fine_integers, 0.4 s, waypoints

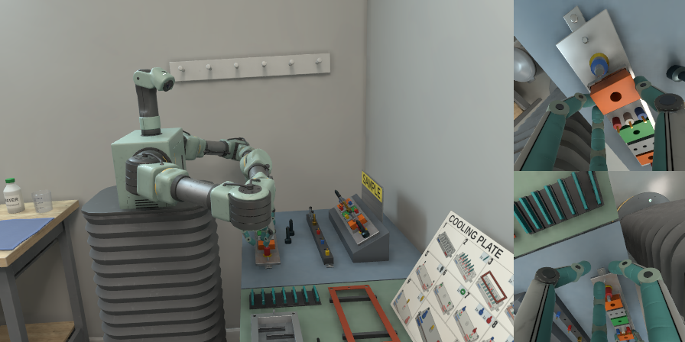R 357 -159 985, 0 0 -100, -65 76 0, 30, tips 0 -22 147, 20 12 147, -20 12 147. L 353 211 899, 0 0 -100, 100 0 0, 42, tips 0 61 151, 10 -9 147, -10 -9 147. Base. Camera 347 -1332 1502, 1 97 -25, 100 -2 -6
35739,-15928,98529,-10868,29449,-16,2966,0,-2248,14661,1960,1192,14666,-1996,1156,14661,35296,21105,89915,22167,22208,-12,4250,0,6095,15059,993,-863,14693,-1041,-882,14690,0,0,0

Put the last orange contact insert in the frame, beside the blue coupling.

35731,-15926,98533,-10868,29445,-11,2976,0,-2246,14665,1974,1190,14662,-1939,1157,14687,35282,21094,88857,22162,22212,-8,2807,0,4844,15150,742,-86,14420,-851,-197,14487,-4,-2,6
